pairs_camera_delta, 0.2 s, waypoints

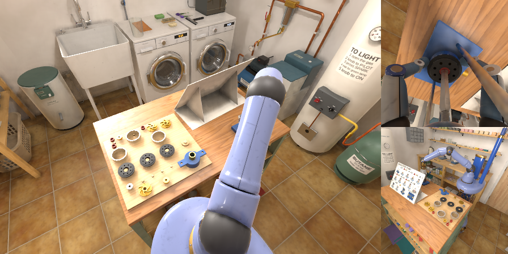R 307 -17 950, 0 66 75, -51 -65 56, 70, tips 0 -43 146, 37 22 146, -37 22 147. Base. Head -29 49. Camera 754, 0 -66 -75

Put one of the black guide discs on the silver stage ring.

position x=+0 y=+0 z=+0 rotation rx=+0.4 ry=+0.4 rz=+0.2 grip=+5 thumb thumb_x=+0 thumb_y=-3 thumb_z=+0 index index_x=+2 index_y=+1 index_z=+0 middle middle_x=-1 middle_y=+1 middle_z=+0 | base forward=+0 left=+0 turn_left=+0.0
